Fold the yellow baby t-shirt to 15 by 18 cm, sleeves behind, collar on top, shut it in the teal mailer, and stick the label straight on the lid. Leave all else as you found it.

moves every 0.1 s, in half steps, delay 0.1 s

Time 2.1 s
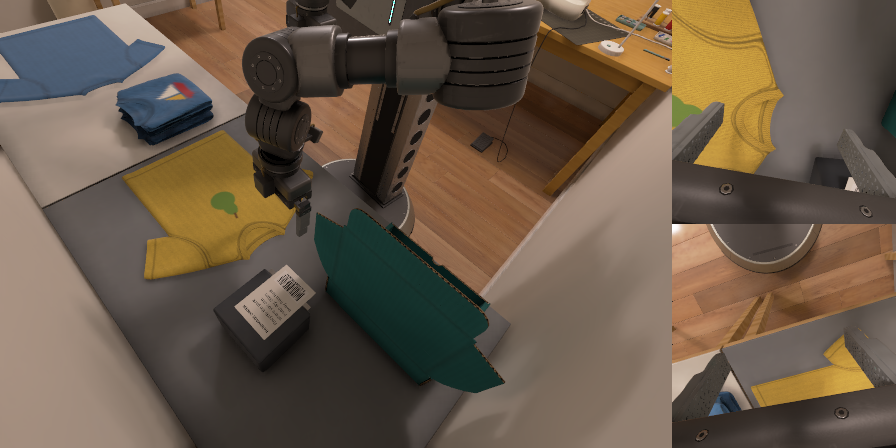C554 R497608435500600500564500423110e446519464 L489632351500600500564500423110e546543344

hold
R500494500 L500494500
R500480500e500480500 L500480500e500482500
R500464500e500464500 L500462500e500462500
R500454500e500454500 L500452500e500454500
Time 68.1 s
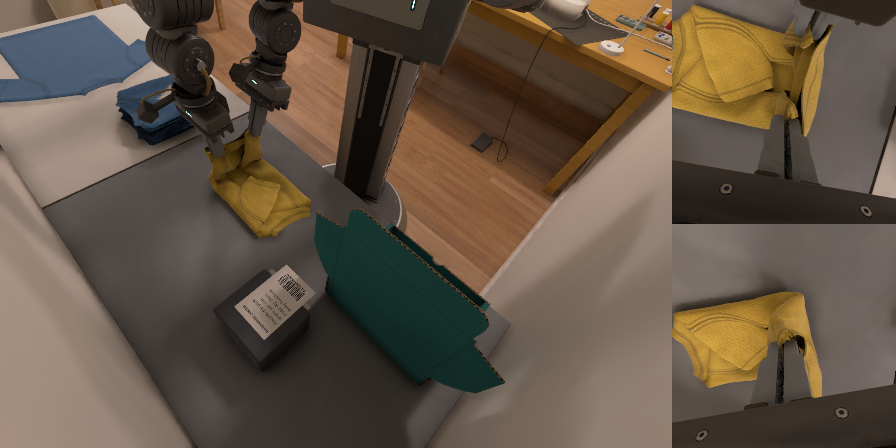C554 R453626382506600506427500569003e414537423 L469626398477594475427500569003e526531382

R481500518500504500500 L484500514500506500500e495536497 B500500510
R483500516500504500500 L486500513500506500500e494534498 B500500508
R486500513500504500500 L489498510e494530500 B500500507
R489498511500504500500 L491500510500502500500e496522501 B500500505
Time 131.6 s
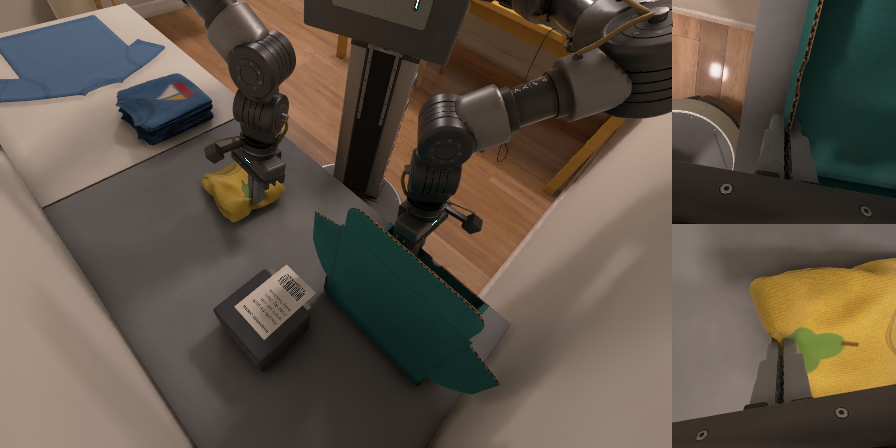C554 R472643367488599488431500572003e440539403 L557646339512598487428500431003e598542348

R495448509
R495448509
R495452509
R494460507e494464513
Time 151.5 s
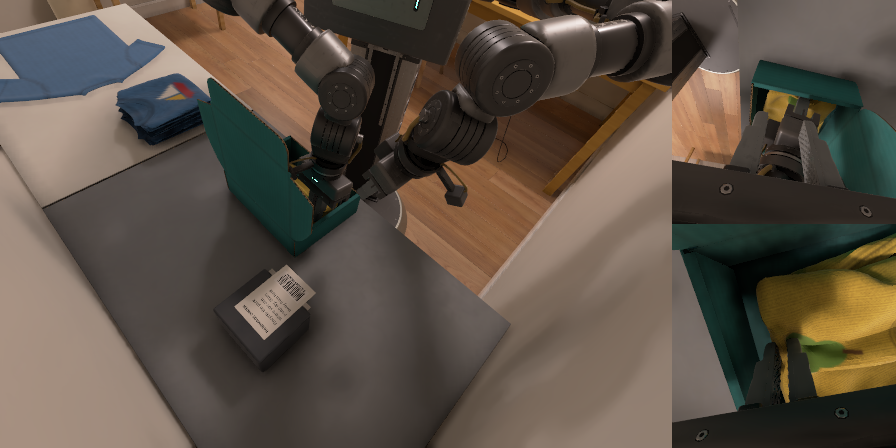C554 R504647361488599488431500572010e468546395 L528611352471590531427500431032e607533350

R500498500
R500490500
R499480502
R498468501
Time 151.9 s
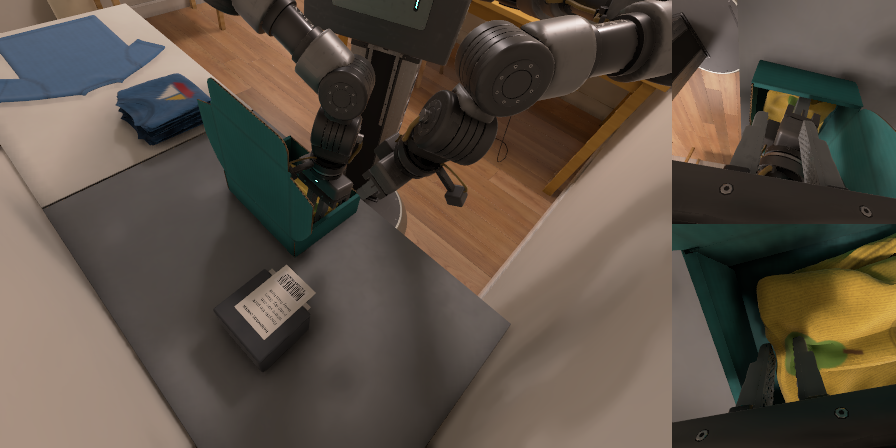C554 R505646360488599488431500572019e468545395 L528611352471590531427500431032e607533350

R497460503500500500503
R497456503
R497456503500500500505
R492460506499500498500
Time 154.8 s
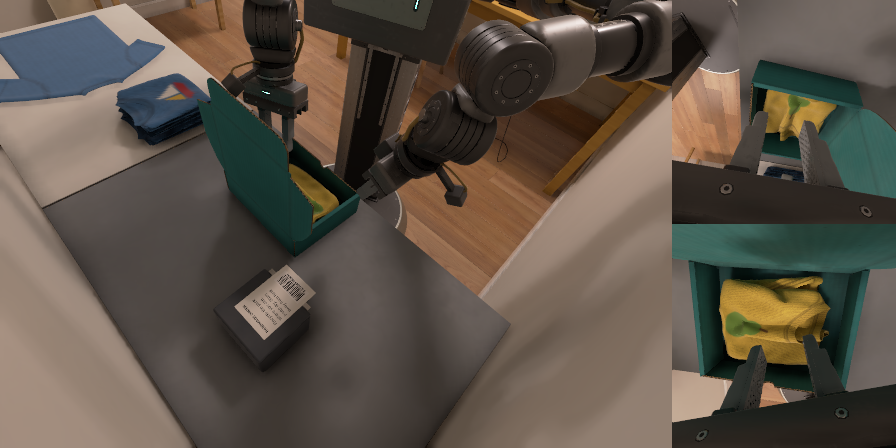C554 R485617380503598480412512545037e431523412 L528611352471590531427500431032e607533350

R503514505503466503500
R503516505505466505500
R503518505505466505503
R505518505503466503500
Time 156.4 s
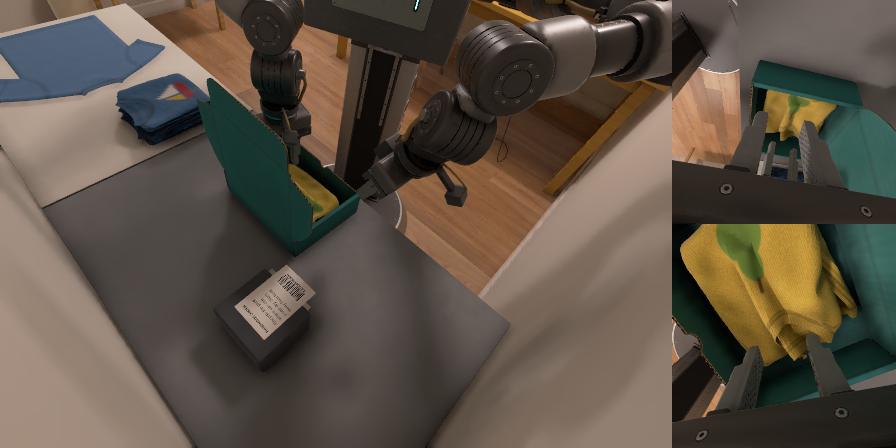C554 R486635384502600497416500447043e436532406 L528611352471590531427500431032e607533350

R499522504505468503503
R499526504501480502500
R499528502
R499532502
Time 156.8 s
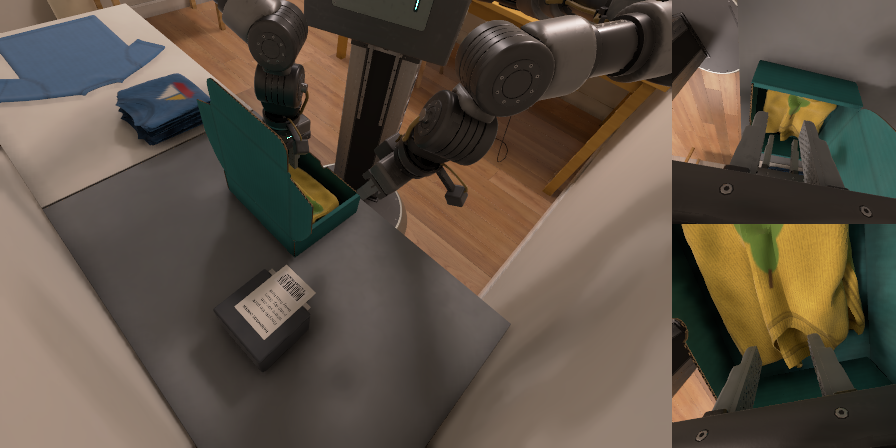C554 R486640385500600500427500432046e439535404 L528611352471590531427500431032e607533350

R499534502500500500500
R499534502e503520495
R500530500
R500522500
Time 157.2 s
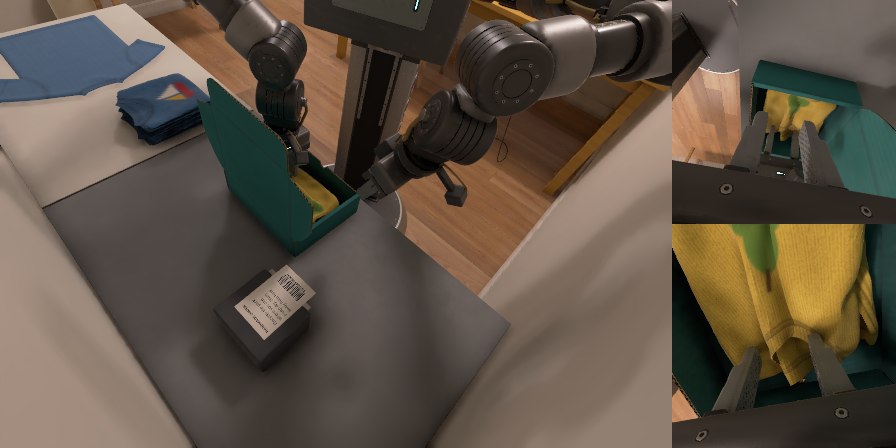C554 R486647385500600500427500432046e440541402 L528611352471590531427500431032e607533350

R499516502500500500506
R499508502
R501502502500500500512
R503500503
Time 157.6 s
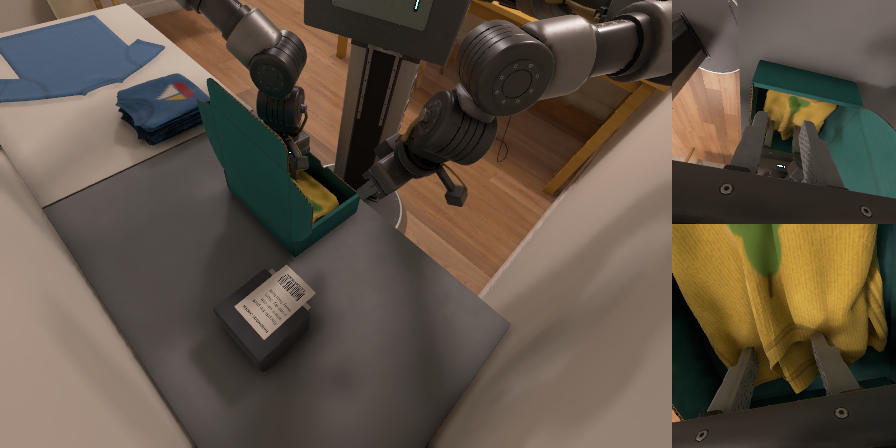C554 R486650385500600500427500432057e440543402 L528611352471590531427500431032e607533350

R503500503500500500506
R503500503
R501500502500500500507
R503502503
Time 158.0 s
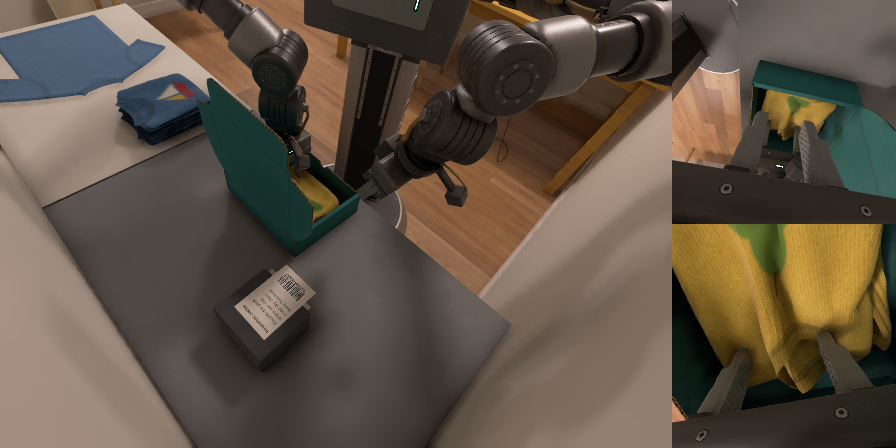C554 R487650386500600500427500432069e440543402 L528611352471590531427500431032e607533350

R503502503500500500506
R503502505
R501500502500500500507
R501500502
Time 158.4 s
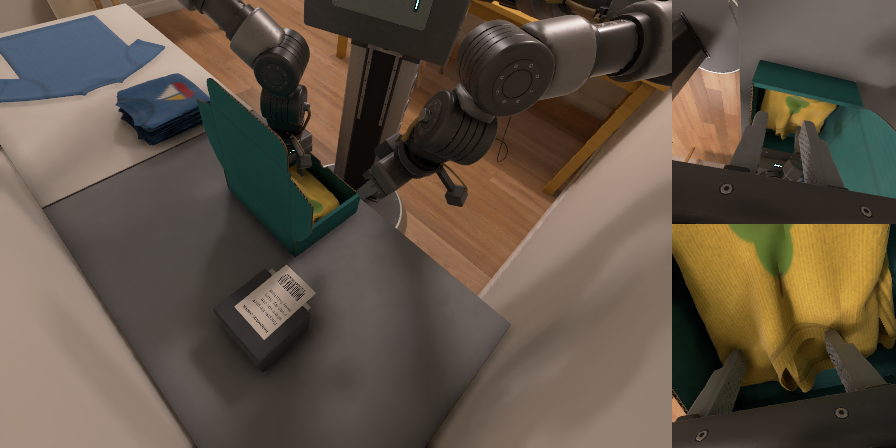C554 R488650387500600500427500432082e441544402 L528611352471590531427500431032e607533350

R503500503500500500506
hold
R503502503
hold
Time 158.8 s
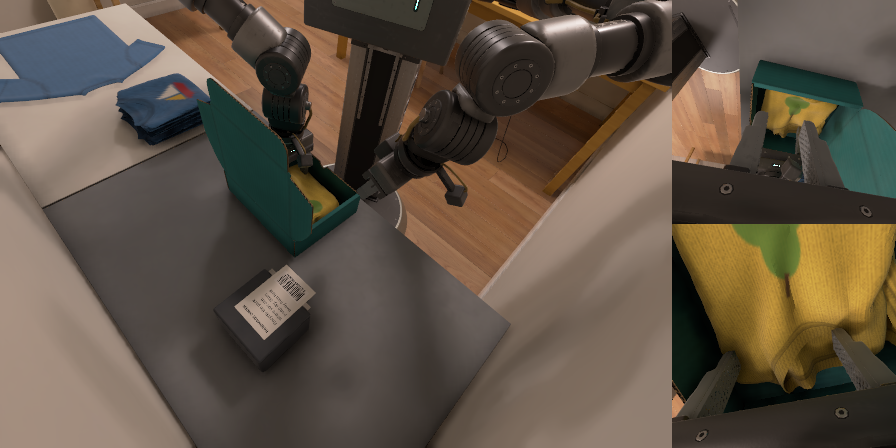C554 R488650387500600500427500432089e441543401 L528611352471590531427500431032e607533350

R499498502
R500490500
R500480500
R500468500
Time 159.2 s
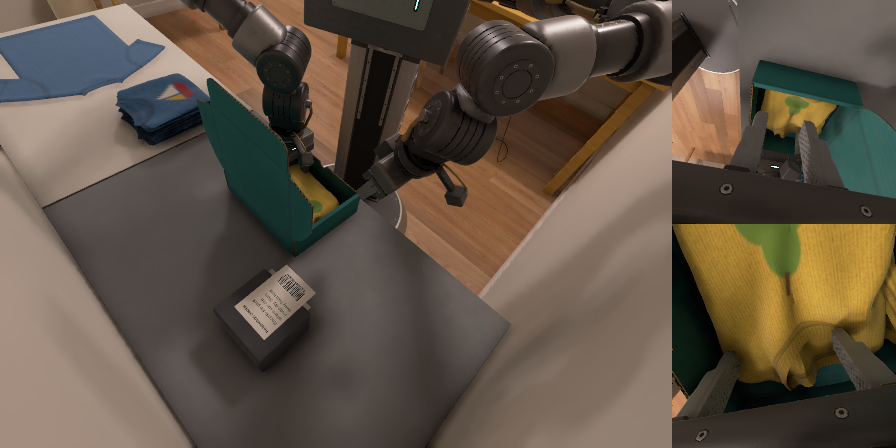C554 R488649387500600500427500432089e441543402 L528611352471590531427500431032e607533350

R499456502500500500493
R497446503
R490436506500500500485
R485428508
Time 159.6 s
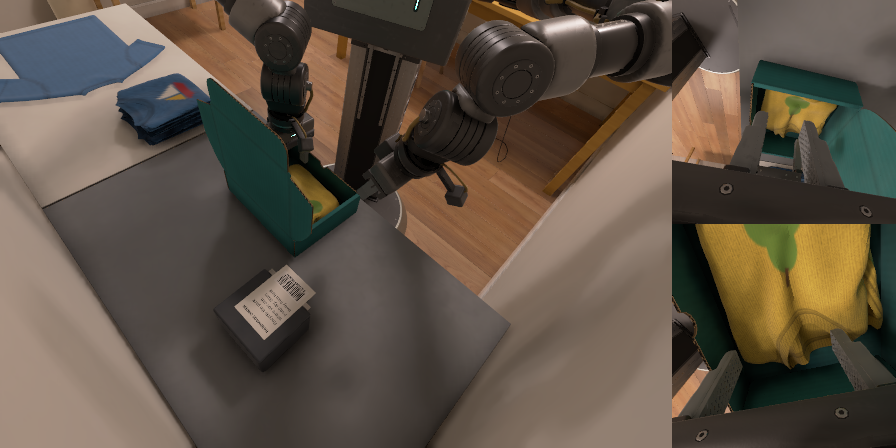C554 R488639388500600500427500432079e440536403 L528611352471590531427500431032e607533350

R482428512502500501492e481438526
R483440510e486448523
R488458507e489464518
R495480503
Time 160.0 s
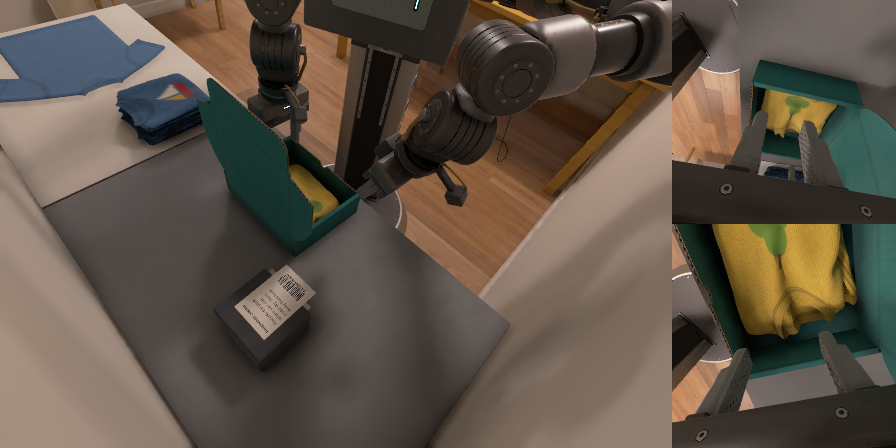C554 R484625390500600500427500432066e436524408 L528611352471590531427500431032e607533350

R498494501
hold
R500500500
R502502501500500500493
R511512499
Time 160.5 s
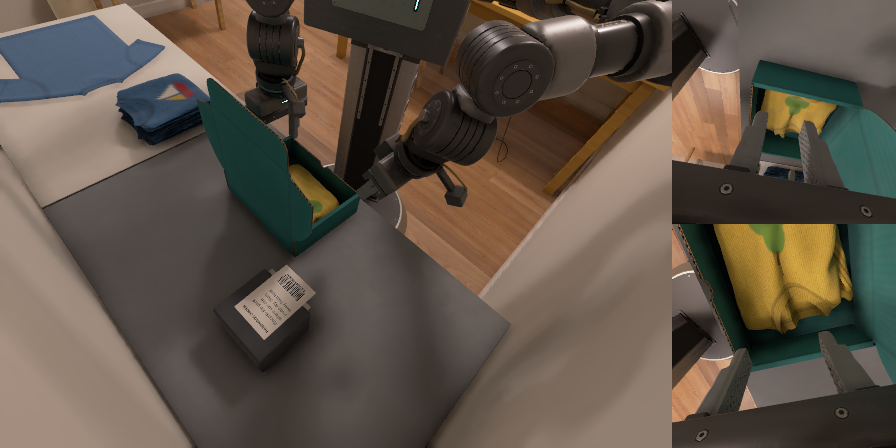C554 R484623390500600500427500432066e435522409 L528611352471590531427500431032e607533350

R519524499500500500486
R528540497
R533552499500500500493
R532556498
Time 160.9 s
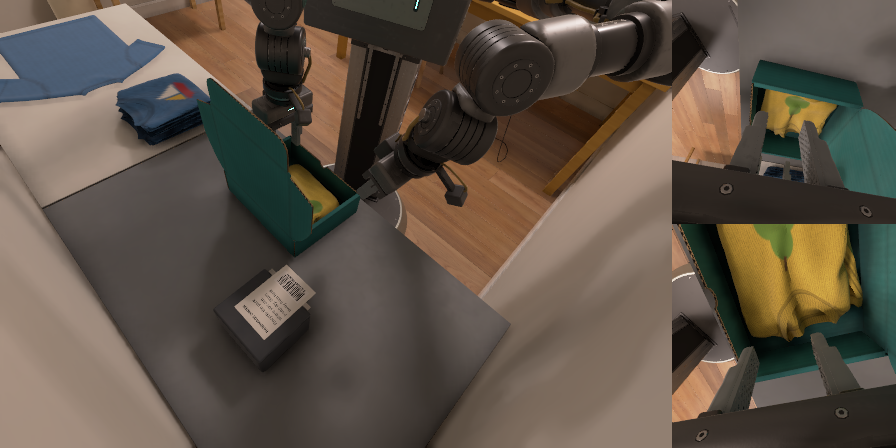C554 R487628390500600500427500432052e438526406 L528611352471590531427500431032e607533350

R523552500
R512546501
R504540499499500498500
R500538500
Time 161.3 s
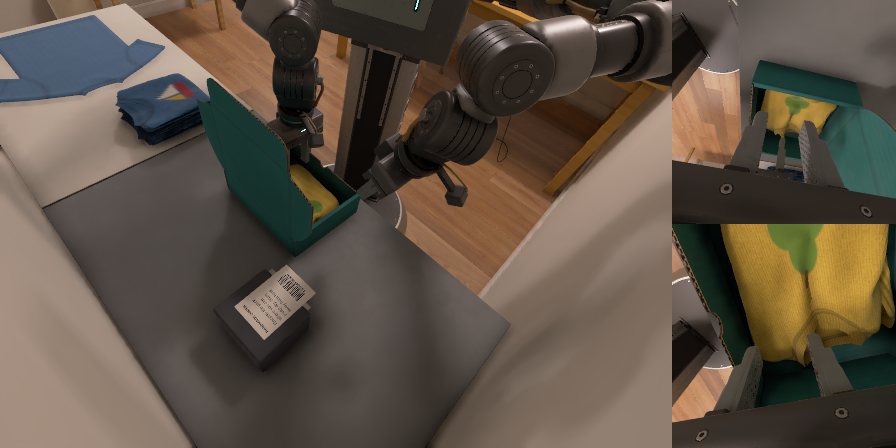C554 R493640389500600500427500432044e444536402 L528611352471590531427500431032e607533350

R498536499
R500534500e510522494
R500528500
R501520502
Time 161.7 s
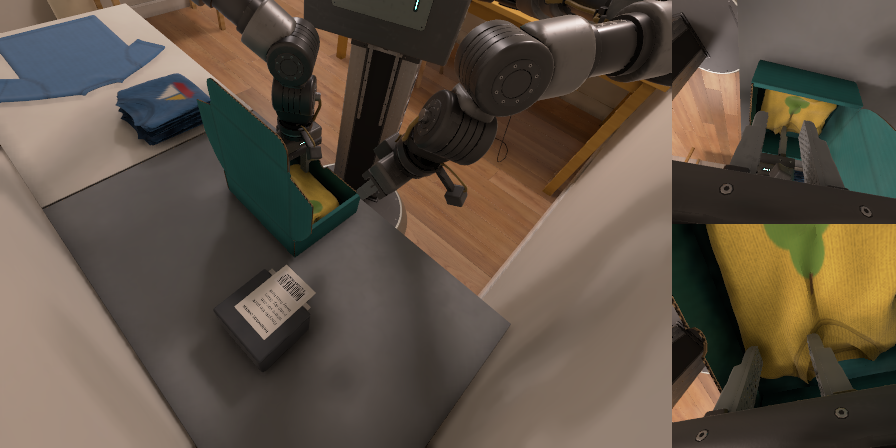C554 R492647389501600500427501432044e444542401 L528611352471590531427500431032e607533350

R500514500500500500496
hold
R498502499500500500493
R496502499
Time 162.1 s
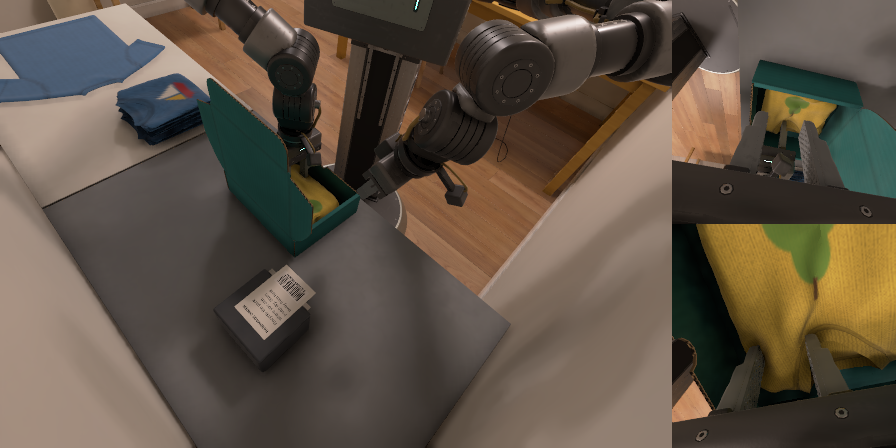C554 R493650389501600500427500432041e444544400 L528611352471590531427500431032e607533350

R496502499500500500497
R495502497
R495502497500500500496
hold
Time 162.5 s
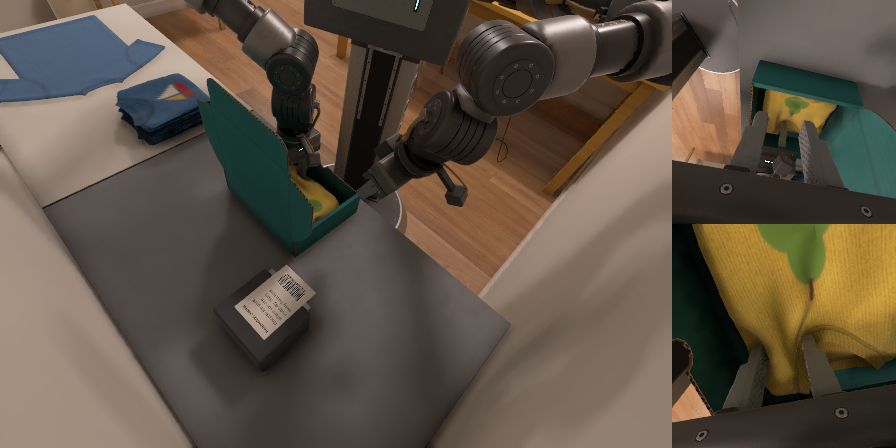C554 R492650389500600500427500432034e444544400 L528611352471590531427500431032e607533350

R496502499
hold
R498500499
R498490499
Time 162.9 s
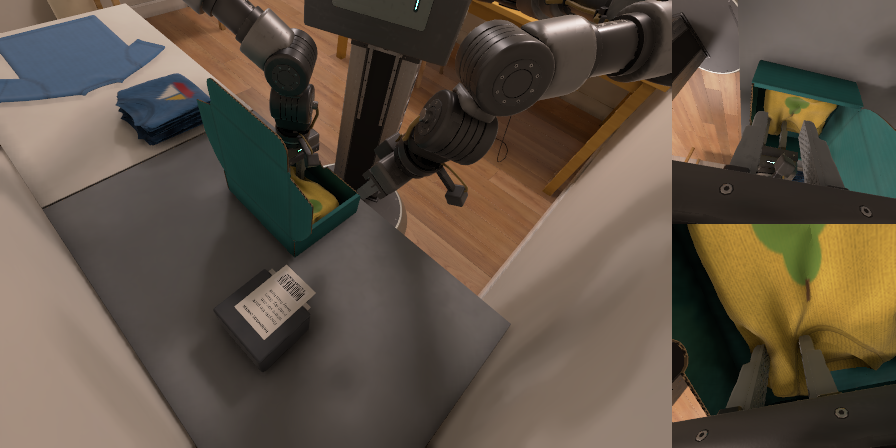C554 R491650388501600500427500432030e444544401 L528611352471590531427500431032e607533350

R498480499
R498466499
R499456502500500500503
R499458502
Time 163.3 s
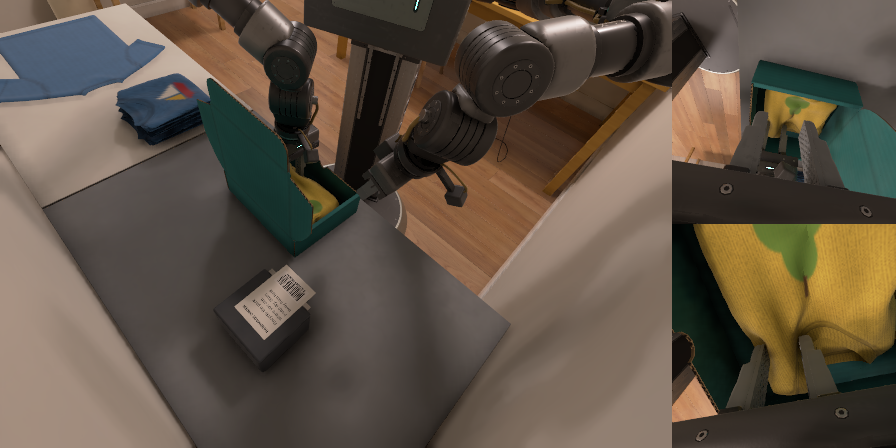C554 R491646388500600500427500432030e443541401 L528611352471590531427500431032e607533350

R500468500500500500518
R497480495
R492490492500500500516
R487496488
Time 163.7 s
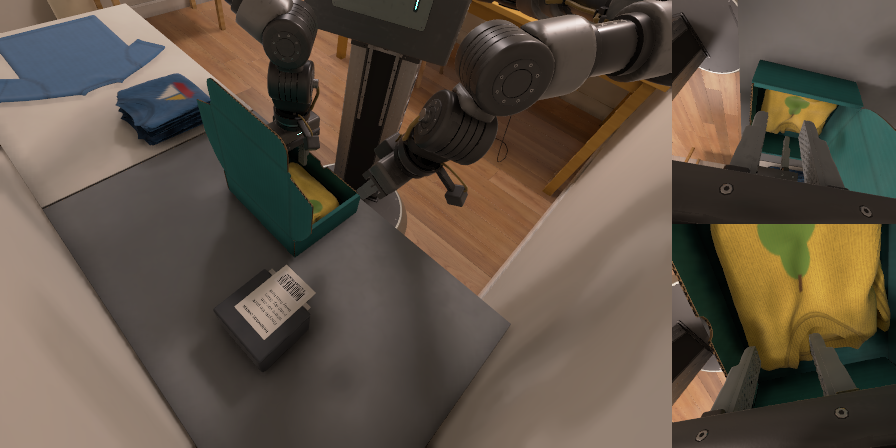C554 R491639388501600499427500432048e442535402 L528611352471590531427500431032e607533350

R482496483500500500517
R479498478
R476498475500500500517
R477498477
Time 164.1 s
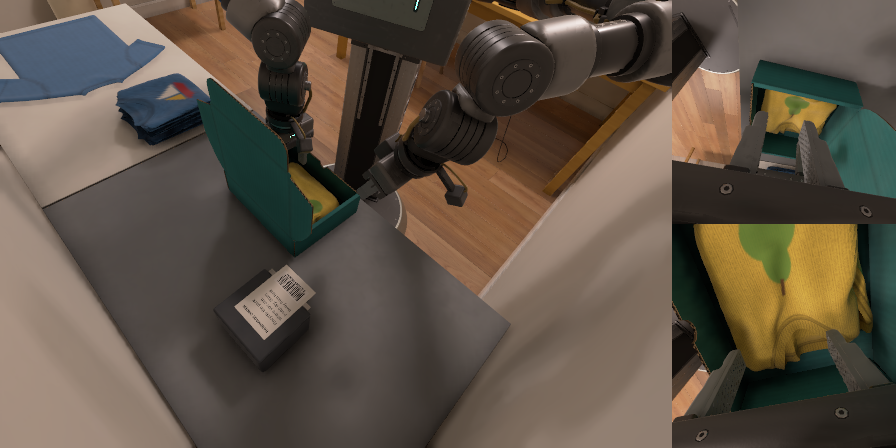C554 R487639384501600500427500432079e440535404 L528611352471590531427500431032e607533350

R480498480500500500517
R484498483
R489500489
R495508497
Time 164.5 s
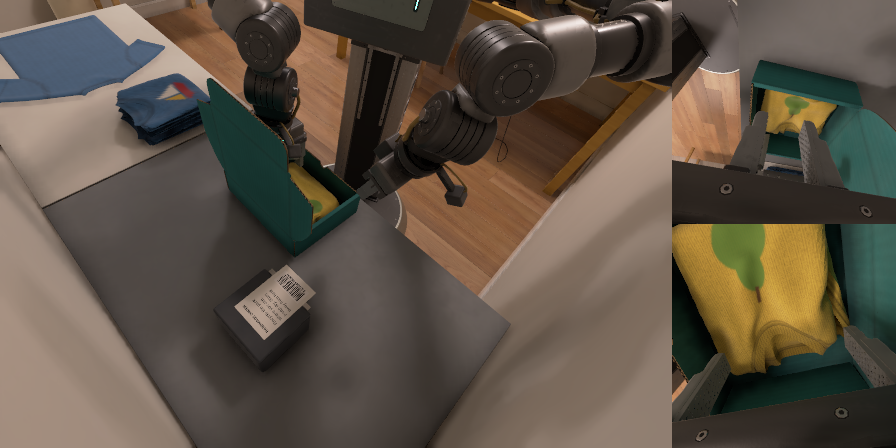C554 R483638380501600500427500432110e438535405 L528611352471590531427500431032e607533350

R498516499
R500526500
R500536500
R500540500
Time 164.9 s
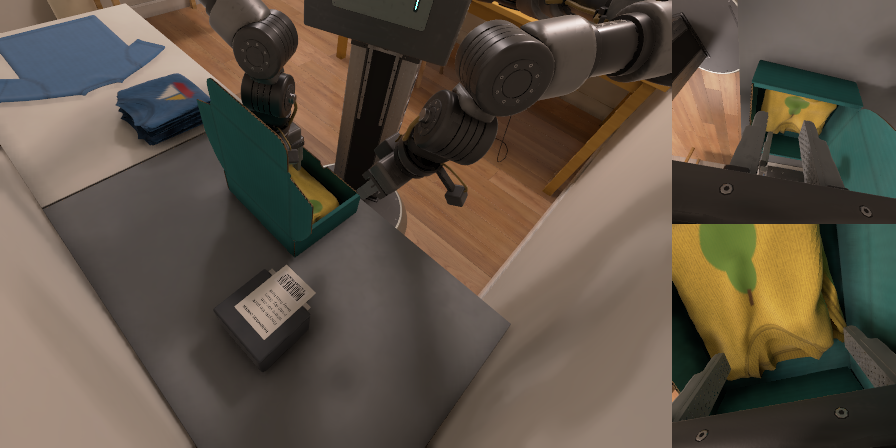C554 R482641379501600500427500432110e437537404 L528611352471590531427500431032e607533350

R502538501e506524493
R502530501e508518494
R500522500500500500496
R501512502
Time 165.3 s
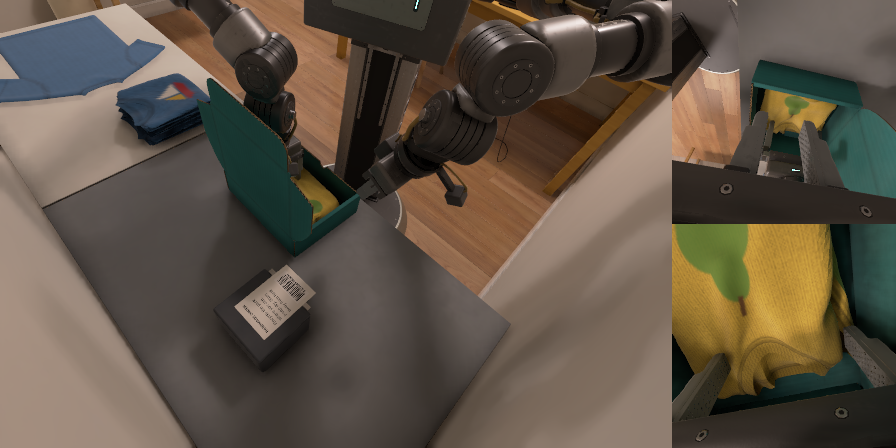C554 R482649379501600500427500432110e439543403 L528611352471590531427500431032e607533350

R501504502500500500491
R503502503
R503502503499500502497
R503502503
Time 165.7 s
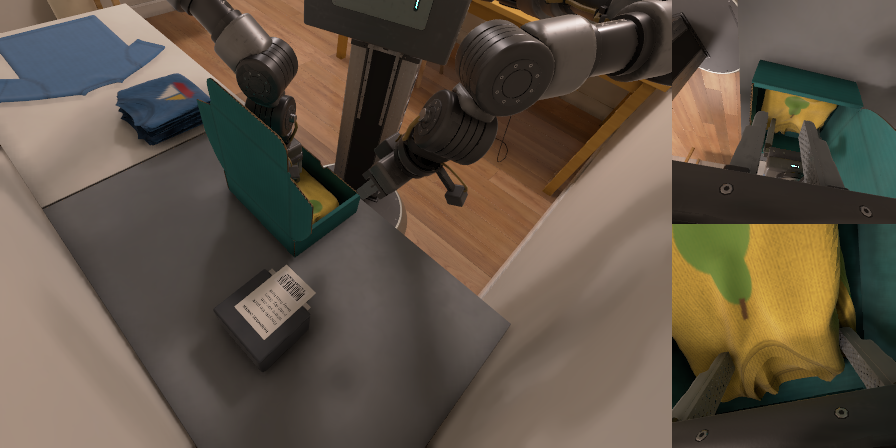C554 R483651380501600500427501432101e439544402 L528611352471590531427500431032e607533350

R503500503500500500497
R503500503
R503502503
hold
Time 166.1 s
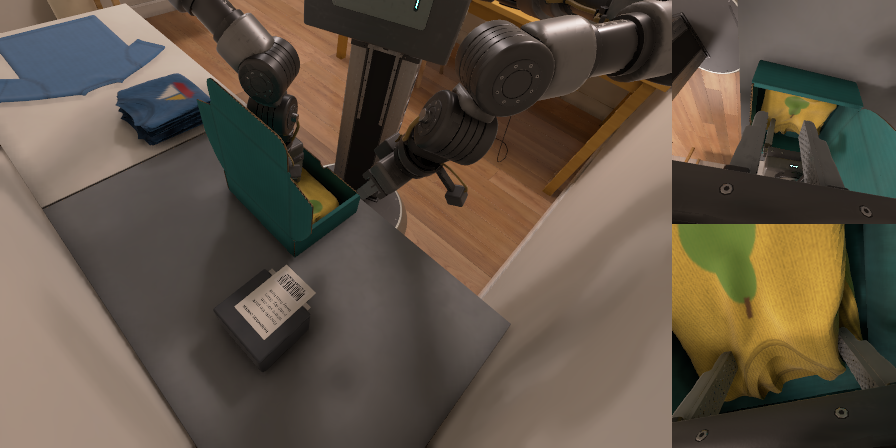C554 R483650380501600501427501432095e439544402 L528611352471590531427500431032e607533350

R502500501
R500492500
R500484500
R500470500
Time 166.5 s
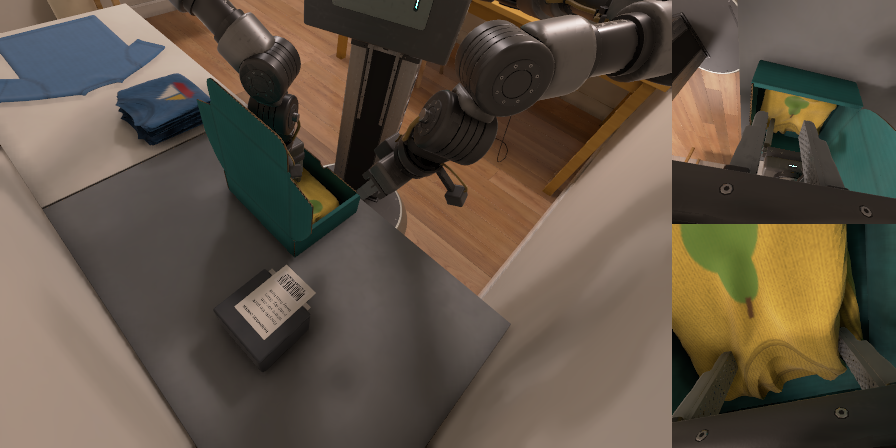C554 R484650380501600500427501432095e439543402 L528611352471590531427500431032e607533350

R500458500498500501503
R499452502
R499448504500500500493
R495440511
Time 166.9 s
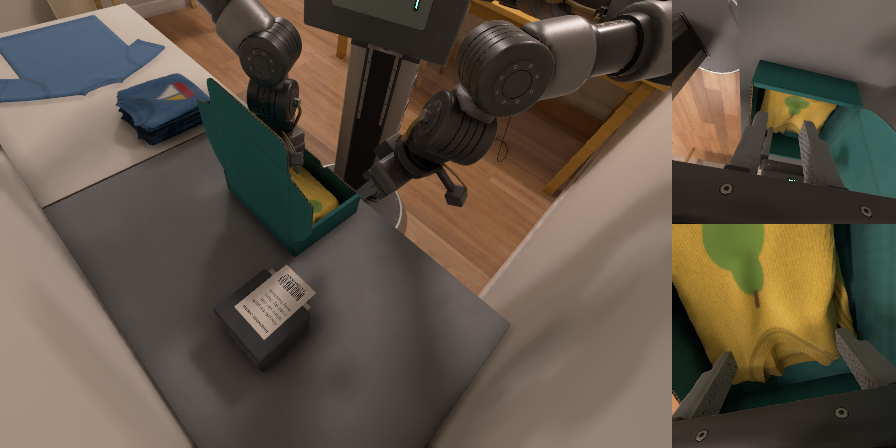C554 R484642381500600499427500432097e439537403 L528611352471590531427500431032e607533350

R486434521502500501481
R477426533e473436532
R473426540500500500491e466434541
R476440537
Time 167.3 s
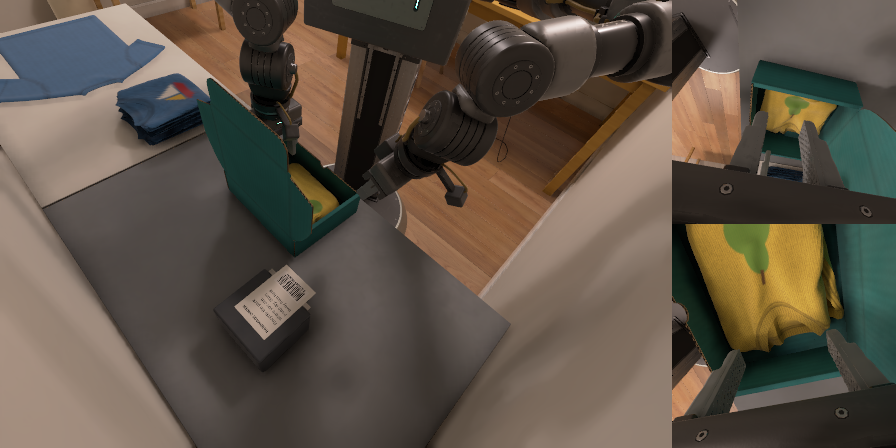C554 R481628385500600500427500432079e434526408 L528611352471590531427500431032e607533350

R480456528
R490478514
R497494503
R500500500
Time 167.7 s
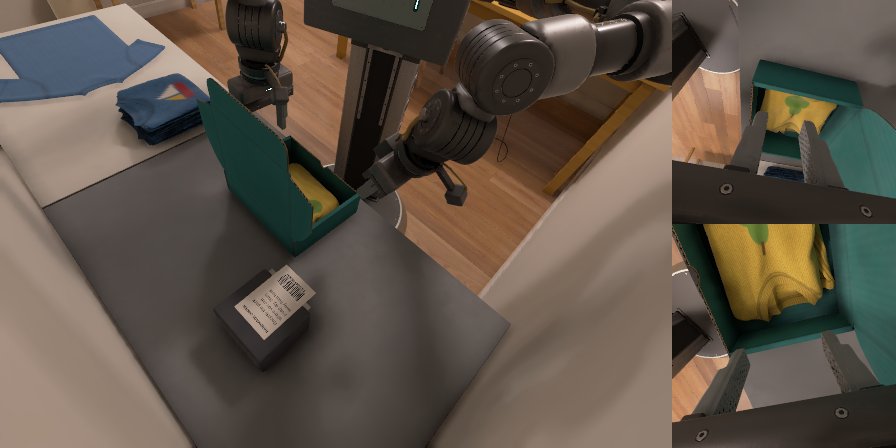C554 R477618391501600499427500432070e429518415 L528611352471590531427500431032e607533350

hold
R502502501500500500505
R509516496
R519534491500500500511
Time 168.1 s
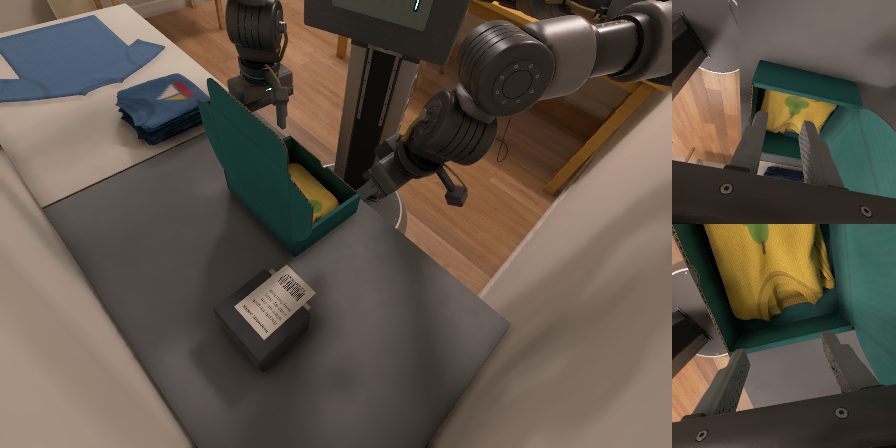C554 R477618391500600500427500432070e429518415 L528611352471590531427500431032e607533350

R529558485
R536572483502500501505
R533574484
R526566488
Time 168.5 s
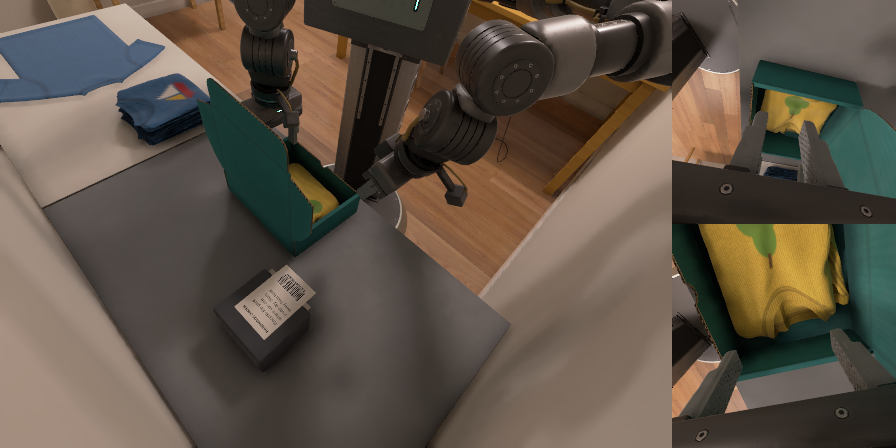C554 R483629388500600501427501432086e435527408 L528611352471590531427500431032e607533350

R514554493
R504542499e509528490
R500538500
R500534500
